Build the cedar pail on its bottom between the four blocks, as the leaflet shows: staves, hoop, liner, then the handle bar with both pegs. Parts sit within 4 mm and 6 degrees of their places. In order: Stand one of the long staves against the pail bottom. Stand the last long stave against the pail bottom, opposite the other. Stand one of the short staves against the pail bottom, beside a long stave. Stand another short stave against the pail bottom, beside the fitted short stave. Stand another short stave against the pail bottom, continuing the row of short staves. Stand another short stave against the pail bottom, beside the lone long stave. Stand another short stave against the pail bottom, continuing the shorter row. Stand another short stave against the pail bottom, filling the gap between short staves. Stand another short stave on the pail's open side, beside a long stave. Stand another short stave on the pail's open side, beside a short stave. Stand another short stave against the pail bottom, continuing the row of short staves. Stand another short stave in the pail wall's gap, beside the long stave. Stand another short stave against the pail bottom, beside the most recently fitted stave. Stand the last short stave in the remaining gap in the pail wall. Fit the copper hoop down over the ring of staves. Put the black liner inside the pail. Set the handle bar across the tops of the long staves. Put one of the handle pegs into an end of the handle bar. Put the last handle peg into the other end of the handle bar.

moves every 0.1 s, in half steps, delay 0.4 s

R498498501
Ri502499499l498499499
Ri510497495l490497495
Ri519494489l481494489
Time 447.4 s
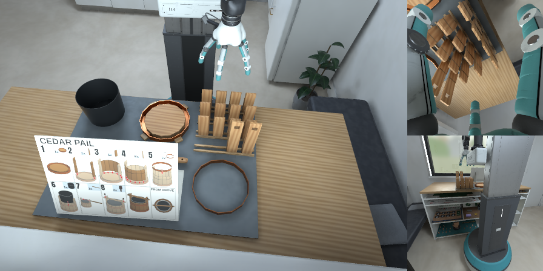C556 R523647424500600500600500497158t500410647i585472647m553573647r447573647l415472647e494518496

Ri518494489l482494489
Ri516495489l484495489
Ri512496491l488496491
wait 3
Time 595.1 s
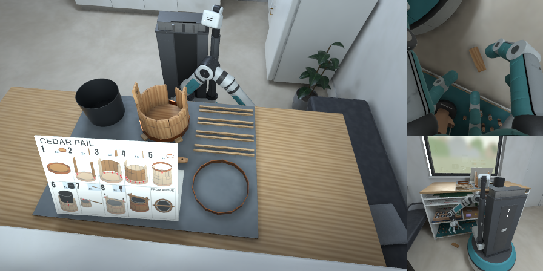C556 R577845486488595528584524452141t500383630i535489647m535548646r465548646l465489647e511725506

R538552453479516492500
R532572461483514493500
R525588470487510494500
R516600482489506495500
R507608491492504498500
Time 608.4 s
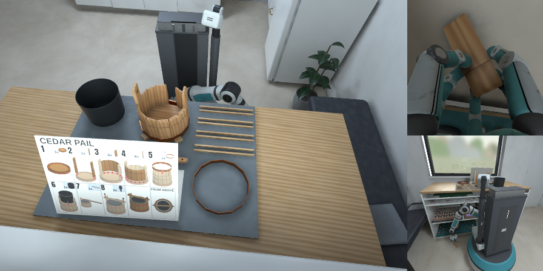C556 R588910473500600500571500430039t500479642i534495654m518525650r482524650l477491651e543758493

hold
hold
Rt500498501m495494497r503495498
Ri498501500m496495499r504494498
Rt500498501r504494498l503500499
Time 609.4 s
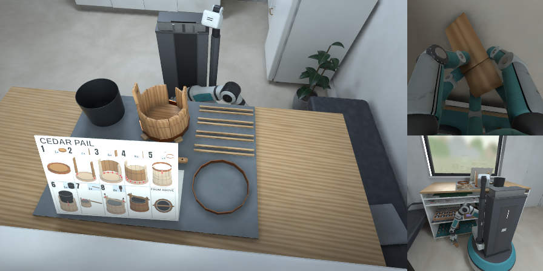C556 R588910473500600500571500430023t500474646i534495655m511515648r492511647l478491650e543758493

hold
R500492500m496495497r504495497
R500484500t500502500i498501500r505495497l502500499
R500480500t500504500m495496498r505495497
R500480500t500505499m495496498r505495497l502500499
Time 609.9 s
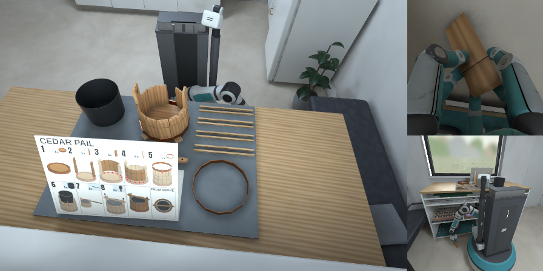C556 R588910473500600500571500430016t500473647i533496655m508509646r494507645l479491650e543758493

R502480501t500505498i498501500m494496497l502500500
R500482500t500504497m493495496
R500482500
R500480500t500502497r505498497l503500499
R499480502t500501498i499500500
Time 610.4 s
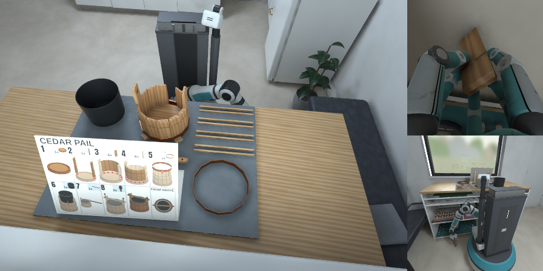C556 R588906473500600500571500430011t500474647i533497655m507505645r495503644l480491649e541756494

R500480500
R500480500
R500480500
R500476500
R500472500
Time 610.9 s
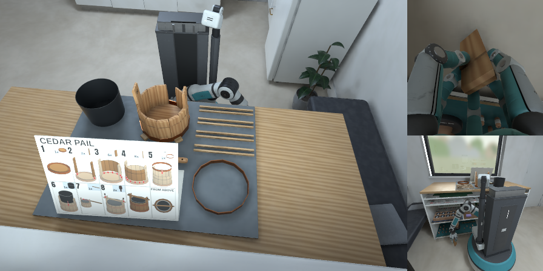C556 R588902473500600500571500430010t500474645i533498655m507504645r495502644l481491650e539752495

R500480500
hold
hold
Rt500504502
Rt500506501i498501500
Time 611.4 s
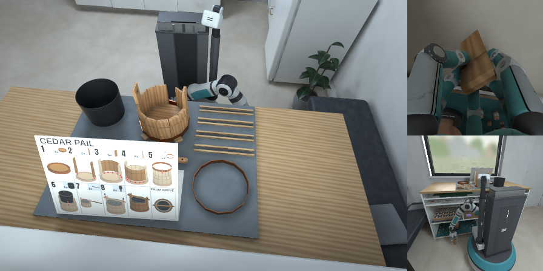C556 R588896473500600500571500430010t500474645i533499655m506503645r495502643l481491650e537748496

Rl503500499
hold
Ri498499500
hold
hold
hold
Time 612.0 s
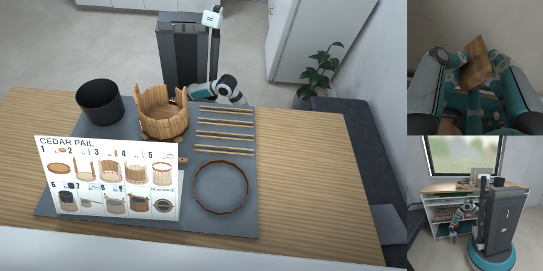C556 R588895473500600500571500430009t500475647i533500655m506503645r495502644l481491650e536748496

hold
R498494499t500502499i543479497m497502502r499506503l448484503
R498490499i580463474m496500504l406472479
R500488500m495498503
R500490500t500505498m496497498r503499499l449485475
R499490502t500510496i512495490m494494492r506494496l487496491
R500490500t500501500i505498495m498500499r502500500l495498495
R500490500t500501502i503499497m497500502r504498502
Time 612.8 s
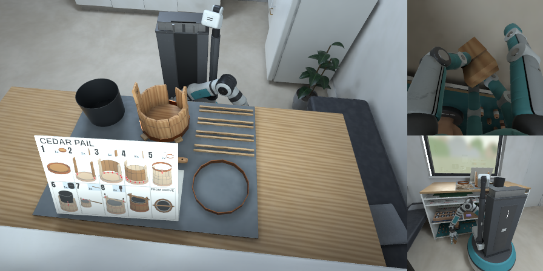C556 R588894472500600500571500430012t500477647i584475649m506506649r493507646l419473649e536747496

R500490500t500501502r505498503
Rt500504501
Rt500505500
Rt500505500
Rt500505500
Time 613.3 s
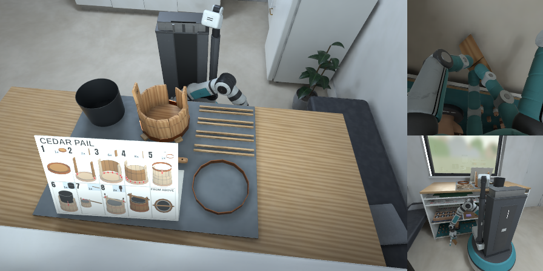C556 R588892473500600500571500430007t500482646i612464630m506504650r493507649l391464632e535746497

Rt500505500
Rt500505500
Rt500495500i502499497m499505501r500504501l497499498
Rt500495500i493502506l504502504
Rt500497499i493502506m500504501r500504501l506502505
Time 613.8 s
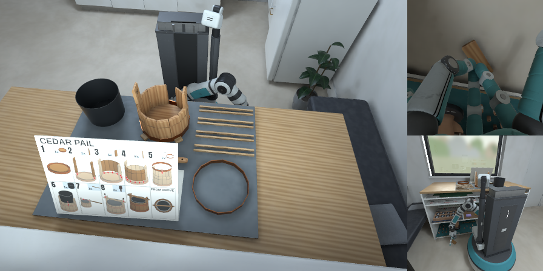C556 R588892473500600500571500430001t500489647i613464629m506503650r494505651l391464633e534745497

Rt500488505m501504501r499504501
Rt500488504i493502505m501503501r499503501l507502505
Rt500488504i493502505m501503501r498503501l507502505
Rt500487503i493502505m501503501r498503501l507502505
Rt500487503i493503505m502503501r498503501l507502505
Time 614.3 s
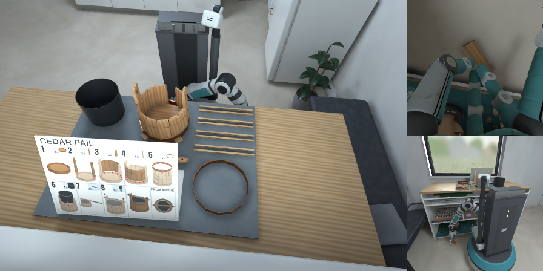C556 R588892473500600500571500430007t500487647i608465633m507507651r493509652l395466636e534746497

Rt500487503i493503504m502503501r498503501l507503504
Rt500487502i493503504m502503501r498503501l508503504
Rt500487502i492502504m502503501l508503504
Rt500487501i492502504m502503501r498503501l508502504
Rt500487500i492502504l506502503
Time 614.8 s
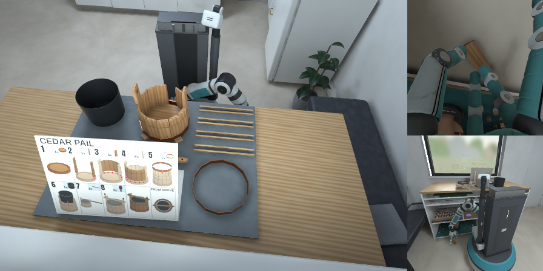C556 R588892473500600500571500430028t500465654i598468640m509512653r490514653l406469644e534745497

R501498498t500485499i491503504m502503500r498503500l505502502
R504498487500502500500t500485499i491503504m502503501r498503501l505502502
R508502473500504500500t500485498i491503503m502503501l502501501
R510516463500506500500t500485497i491503503m502503500r498503500
R512532458500508500500t500485496i491503503m502503500r498503500
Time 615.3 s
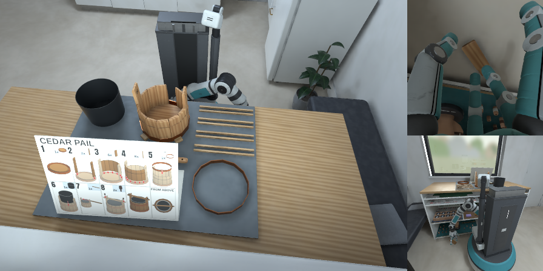C556 R588892473500600500571500430047t500445656i587472646m511515654r488517655l421474651e534745497

R512548456500508500500t500485496i491503502
R512558458500508500500t500486495i491503502m502503500r498503500
R509562469t500486494i491503502m502503500r498503500
R505558481499504498500t500486494i491503501m502503500r498503500
R503546490t500486493i491503501m502503500r498503500
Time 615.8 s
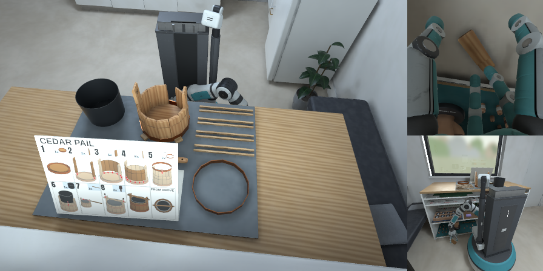C556 R591897464500600500567500426070t500421652i574476651m514519654r485521655l424476653e537751492

R501530496t500489493i491503501m502503500r498503500
R500514500t500496497i491503500m502503500r498503500
Rt500494496i491503500m502503500r498503500
Rt500489492i493503500m502503500r498503500
Ri494502500m502503500r498503500
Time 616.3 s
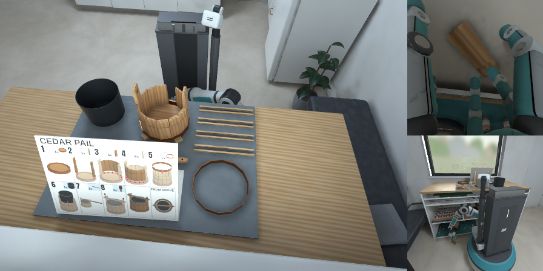C556 R593912457500600500564500423091t500399642i560480653m517523654r482525655l425476653e543764485

Rt500497498i504499499m502503500r498503500l496499499
Rt500496497i496501499m502503500r498503500
Rm502503500r498503500l501500500
Rt500498498i494502499m502503500r498503500l505501501
Ri495501499m502503499r498503499l507502502
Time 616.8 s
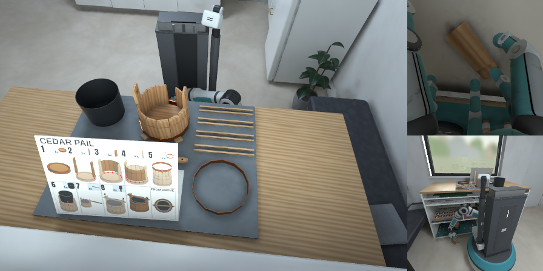C556 R593913457500600500564500423106t500386633i550484653m520527654r479529655l424476653e543766485

Ri496501499m502503500r498503500l507502502
Rt500499499i496501499m502503499r498503499l507502502
Ri497501499m502503499r498503499
Ri497501499m502503499r498503499l502501500
Ri497501499m502503499r498503499
